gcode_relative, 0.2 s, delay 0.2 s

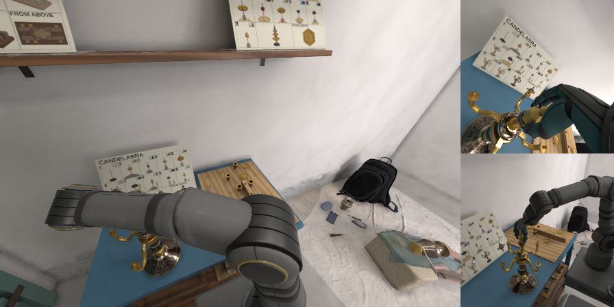R 367 292 288, -1 0 -100, 94 -34 -1, 27, tips 11 19 105, 20 59 105, 6 59 105. Base. Camera 21 128 707, 76 -29 -59, -36 -93 0

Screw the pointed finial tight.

G91 G1 X-0.5 Y0.0 Z0.4 A0.0 B-0.3 C21.1 S29.7
M100 (thumb) 1.0 0.1 0.0
M100 (middle) 0.0 1.1 -0.1
